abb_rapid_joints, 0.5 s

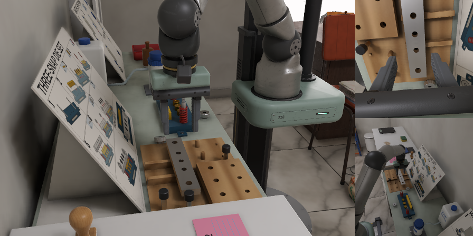R joints 65 33 29 88 -17 64 -32, 435 -393 75, -1 1 -100, 0 -100 -1, 50. Torso joints 406. Camera 1103 -512 421, -89 15 -43, 17 98 -1
MoveAbsJ [65.0,33.1,29.0,88.2,-17.2,63.6,-32.1], vmax, fine, tool0;
g_MoveTo 49.6;
Set_torso [405.8];

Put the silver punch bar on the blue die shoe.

MoveAbsJ [63.0,37.9,29.2,85.9,-19.8,61.5,-29.4], vmax, fine, tool0;
